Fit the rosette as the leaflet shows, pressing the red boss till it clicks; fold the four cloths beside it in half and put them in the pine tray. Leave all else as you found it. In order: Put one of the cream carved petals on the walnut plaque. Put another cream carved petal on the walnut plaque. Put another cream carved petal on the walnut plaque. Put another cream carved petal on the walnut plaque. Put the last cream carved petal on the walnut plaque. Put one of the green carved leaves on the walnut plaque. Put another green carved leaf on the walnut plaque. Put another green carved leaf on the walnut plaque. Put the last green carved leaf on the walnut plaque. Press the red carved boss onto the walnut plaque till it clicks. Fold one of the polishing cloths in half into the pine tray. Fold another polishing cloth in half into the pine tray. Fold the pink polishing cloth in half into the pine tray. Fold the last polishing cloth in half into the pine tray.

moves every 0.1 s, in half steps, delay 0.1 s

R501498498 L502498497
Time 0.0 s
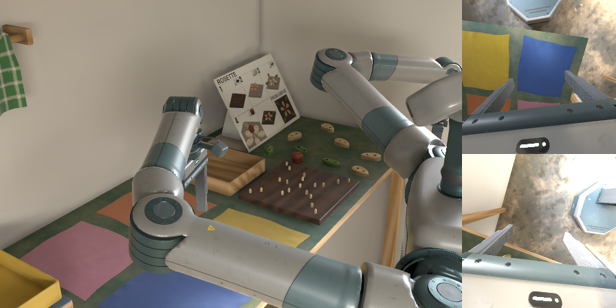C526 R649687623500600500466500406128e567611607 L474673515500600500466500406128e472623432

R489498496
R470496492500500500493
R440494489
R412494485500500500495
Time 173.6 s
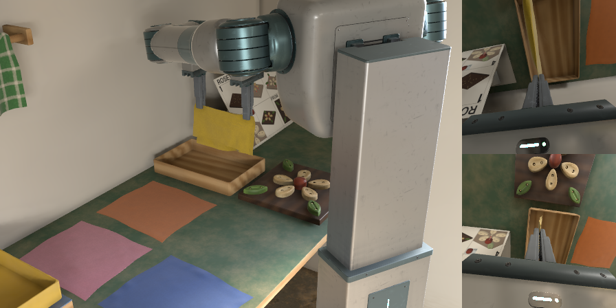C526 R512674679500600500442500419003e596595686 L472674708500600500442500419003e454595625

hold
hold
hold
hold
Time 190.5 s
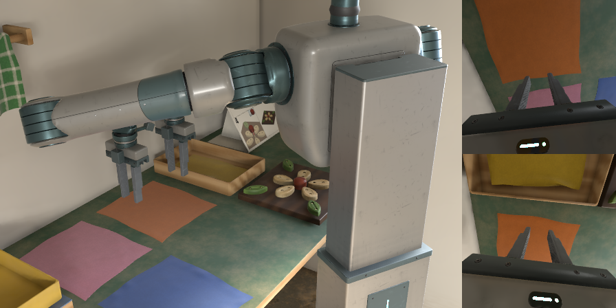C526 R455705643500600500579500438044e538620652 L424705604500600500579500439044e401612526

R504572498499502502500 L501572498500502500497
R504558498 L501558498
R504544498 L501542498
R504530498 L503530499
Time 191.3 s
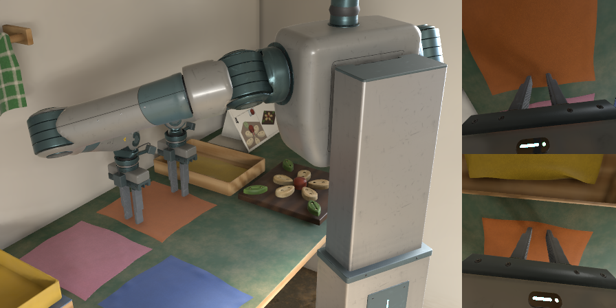C526 R455724643500600499578499438036e537631645 L424724604500600500578500438036e403620530

hold
hold
hold
R503502499500500500494 L501504498500500500493
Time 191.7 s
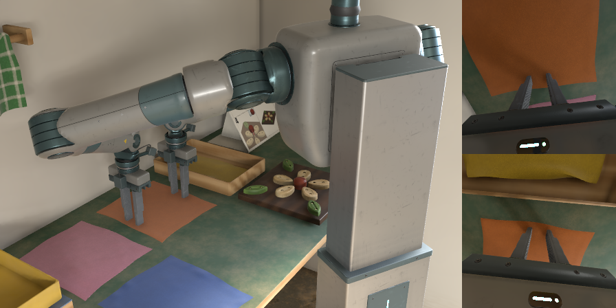C526 R455725643500600499578500438036e537631645 L424725604500600500578500438036e403620530

hold
hold
hold
R504502498500500500493 L501502498500500500493
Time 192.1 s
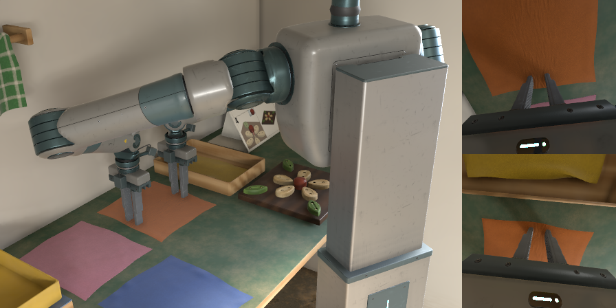C526 R455725643500600500578500438030e537631645 L424725604500600500578500438030e403620530

hold
hold
hold
R504502498500500500493 L504502498500500500494
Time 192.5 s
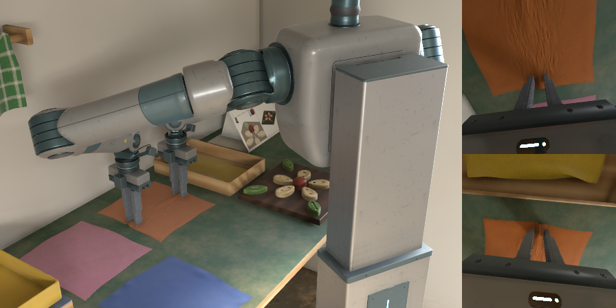C526 R455725643500600500578500438024e537631645 L424725604500600500578500438024e403620530

hold
R503502499500500500493 L502502497500500500493
Re494496494
R504502498500500500494 L502502497498500499494
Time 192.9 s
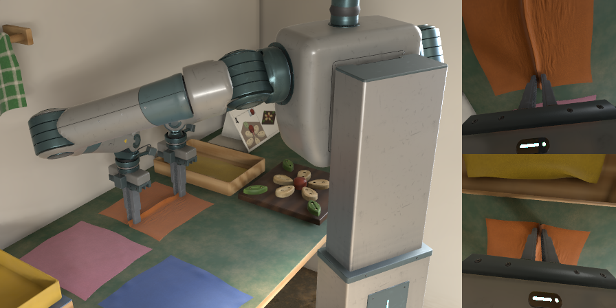C526 R455725643500600500578500438011e537631645 L424725604500600500578500438012e403620530

R504502498500500500494 L502502497498500499494
L502502497498500499495
R506502499
hold
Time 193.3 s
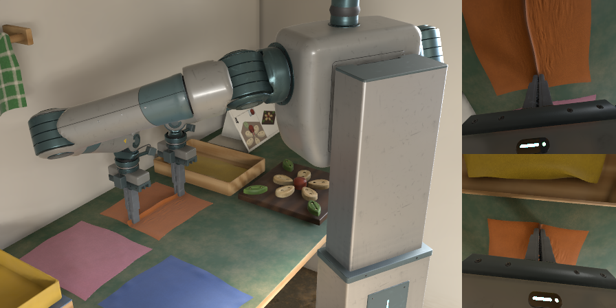C526 R455725643500600500578500438003e536630645 L424725604500600500578500438002e403620530

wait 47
R506482499 L502482497
R506458499 L502458497
R504422498 L501422498
R506394499 L503396499e491454485
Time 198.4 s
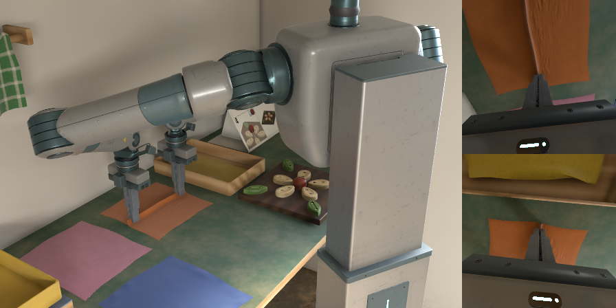C526 R455723643500600500578500438003e537629646 L424723604501600500578499438002e402620530

R506378499 L503380499
R504374500 L504376500
R509376504498502499500e505428529 L506376506499502502500
R515378507498506499500e511428531 L507378514499506502500
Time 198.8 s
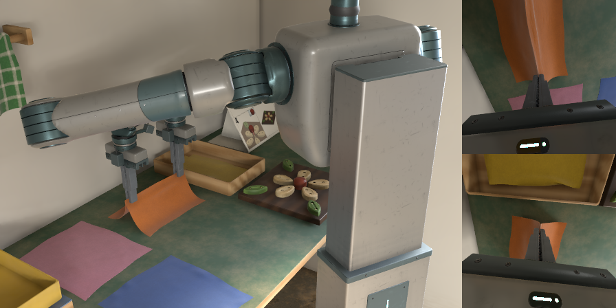C526 R455704643500600500578500438003e539619653 L424704604500600500578500438002e401611526

R527386517500510500500e523432538 L512386529500512500500
R538396527500516500500e532442542 L517396544498516499500
R552408538500522500500e541446548 L523408565498522499500
R564422545498528499500 L528420582499528502500
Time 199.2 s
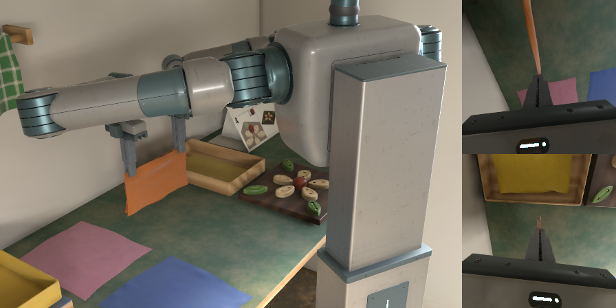C526 R459685646499600500575501434003e543607660 L425685608500600500575500434002e400606528

R570444547498534499500 L529444592499534502500
R572466544498538499500 L528466597500538500500
R571484538498542499500 L528484597500542500500
R568492534500542500500 L528492597502544501500
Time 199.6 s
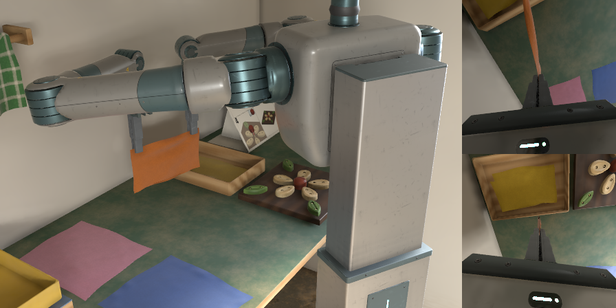C526 R468675653499600500564500423003e553601670 L429675621500600499564499423002e400605544

R568498532501544498500 L530498598502544501500
R566498530501544498500 L533498600502544501500e527506605
R563500531499544497500 L535498601502544501500e532500609
R560498532498544499500 L537498602502544501500
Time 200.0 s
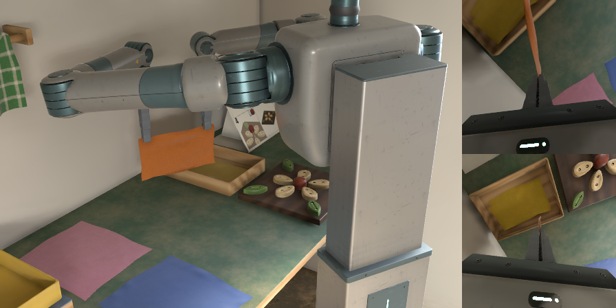C526 R480674659500600500539500408003e564601676 L434674640500600499539499408002e404607561

R559498531498542499500 L538498603502542501500
R555498528500542500500e550496522 L543498604502542501500
R554498527500542500500 L545498605502544501500
R551498528500544500500 L547498604502544501500
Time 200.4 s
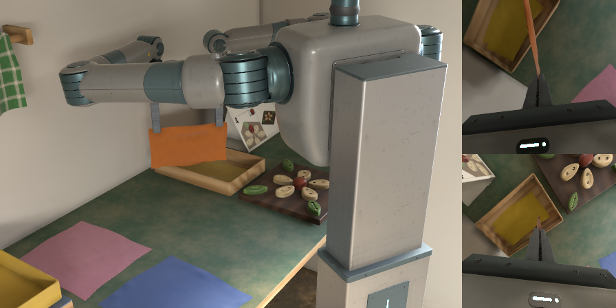C526 R490674665500600499515500401003e574601681 L440674658500600499515499401002e410607578

R549498527498544499500 L548496602502544501500
R547498527499544497500 L550496603502544501500
R544498528499544497500 L553498603502544501500
R541498529501544498500 L556498602502544501500
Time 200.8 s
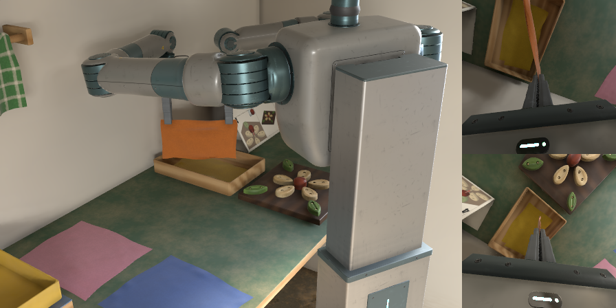C526 R497674669500600499492499400003e582601684 L447674673500600499492499400002e420607595

R538498529500542500500 L558498602502542501500
R535498530500542500500 L561498601502542501500
R533500533500542500500 L563498602502542501500
R528502537500542500500 L559500600502542501500
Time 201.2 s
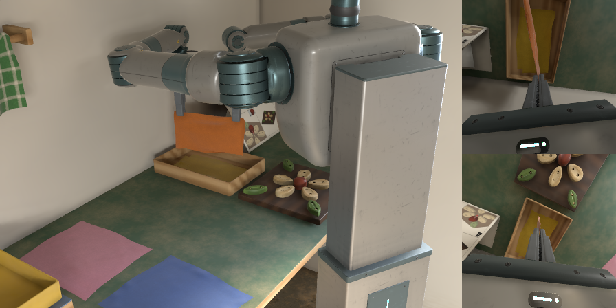C526 R504674675500600499464500407003e588601686 L457674693500600499464499407002e434606611

R521502535500536500500 L551500587503536499500
R515502529500526500500 L538502567503528499500
R509502515500516500500 L523500538
R504500505
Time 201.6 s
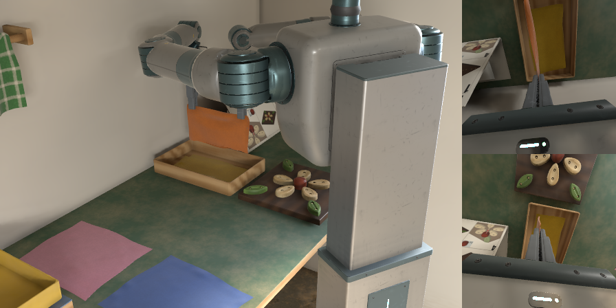C526 R507674681500600499446499416003e592602687 L465674708501600499446499416002e452604625

L502498501502502501500
hold
hold
L502498497
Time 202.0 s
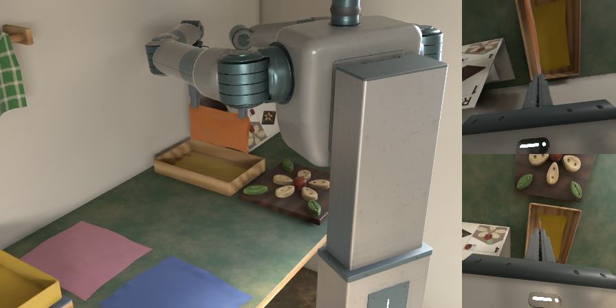C526 R508674682500600499442499419003e593602687 L467675711500600500442500418002e455604627

hold
hold
R499498494
hold
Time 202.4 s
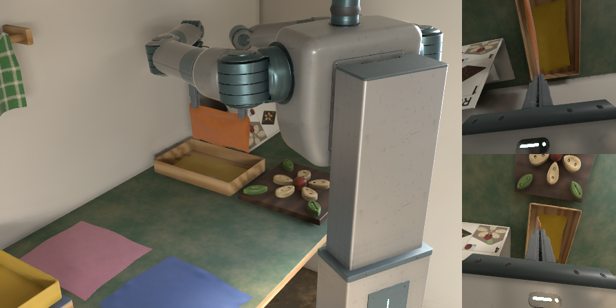C526 R508674683500600499442499419003e593602687 L467675711500600499442500419002e455604627

hold
hold
R501498498
hold
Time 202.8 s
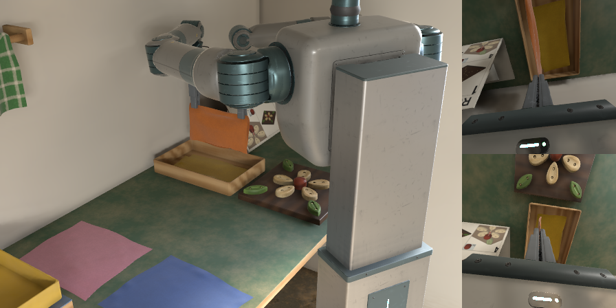C526 R508674682500600499442499419003e593602687 L467675711500600500442500418002e455604627

hold
hold
hold
hold
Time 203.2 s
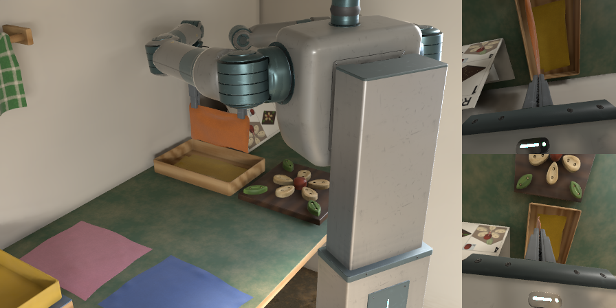C526 R508674682500600499442499418003e593603687 L467675711500600500442500418002e455604627

hold
hold
hold
R503516499 L503516499
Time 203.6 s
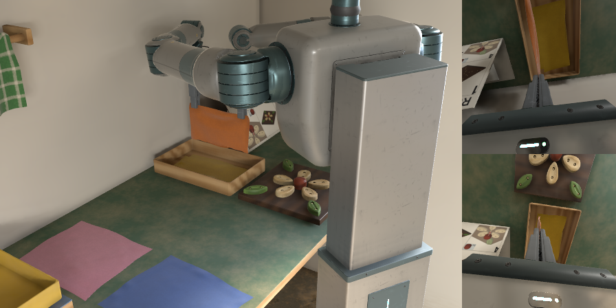C526 R508674682500600499442499418003e593602687 L467675711500600500442500418002e455604627

R503534502e497514498 L503534502
R506550506e499524497 L506550506
R508552510502500501500 L506552509
R510552511 L508552510
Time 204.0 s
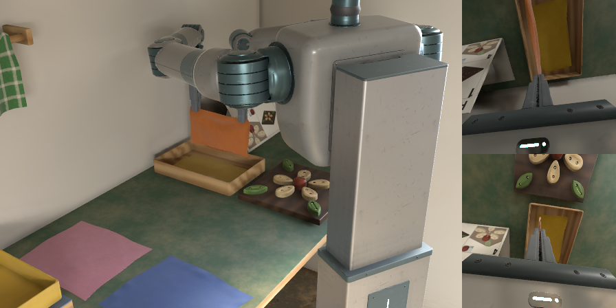C526 R508678683500600499442499418003e593604687 L467678712501600499442500419002e457606627

R511548512 L511548509502500501500
R505540503501500498500 L504540500
R498530492504500498500 L497530491506500499500
R486528477505500496500 L486526477507500497500
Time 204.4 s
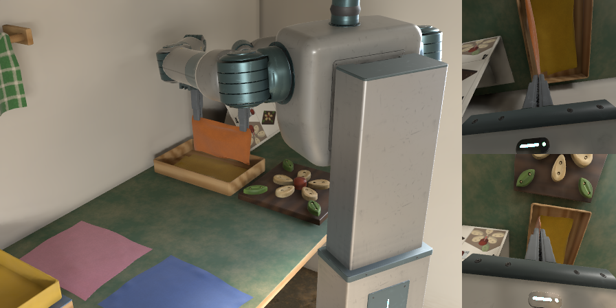C526 R509688685500600500442500418003e594609687 L469688714500600499442500418002e462611629

R478530464509500494500 L478530464509500494500
R472534458510500492500 L472532458510500492500
R471532460512500493500 L470532457511500490500
R473534461512500493500 L474534459511500490500
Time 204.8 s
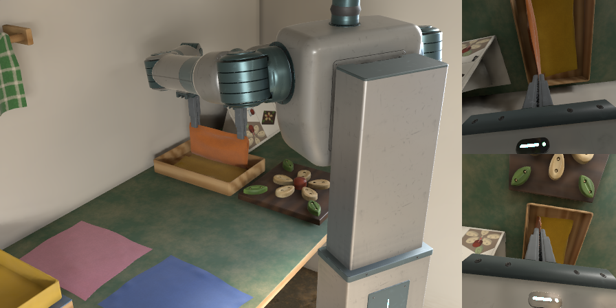C526 R506693680503600504442505418003e588612685 L466694710502600504442505418002e451615623

R475536460512500493500 L475536460510500492500
R477540462512500493500 L477538462512500493500
R479540463510500492500 L477540462512500493500
R478540464512500493500 L479540463513500491500
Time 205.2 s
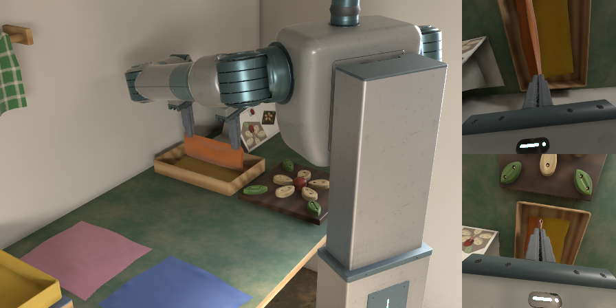C526 R502700674507599510443513419003e579615681 L461700703507599510443512419002e440620613

R478538464512500493500e441520469 L476540463511500490500
R478540464512500493500e441520467 L478538464510500492500
R476540463510500492500 L478538464510500492500
R478540464510500492500 L478538464512500493500
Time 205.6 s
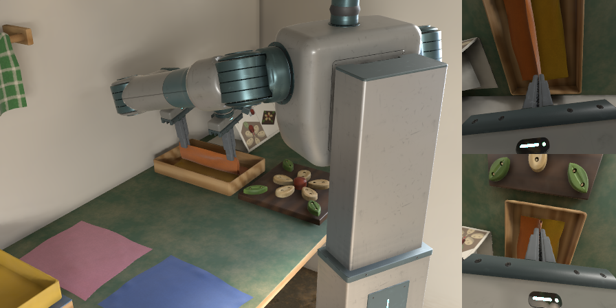C526 R498707668512598517443520420003e570619676 L457707697512598517444521420002e432625603

R478540464512500493500 L476540463513500491500
R478540464512500493500 L478540464513500491500
R478538464512500493500 L479538465512500493500
R482532469509500494500 L483532470509500494500
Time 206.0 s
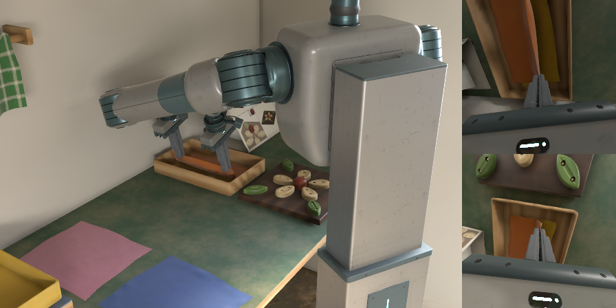C526 R493714662516596523444528422003e560623669 L452714691516596523445528422002e426630594

R486524477508500495500 L486524477508500495500
R494514487 L493514486
hold
hold
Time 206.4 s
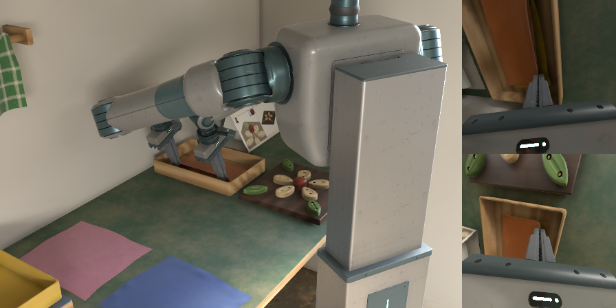C526 R490719658520594527445534423003e554627664 L449719687519594528446534423002e423634587

hold
hold
hold
R501498498500500500517 L501496498500500500518
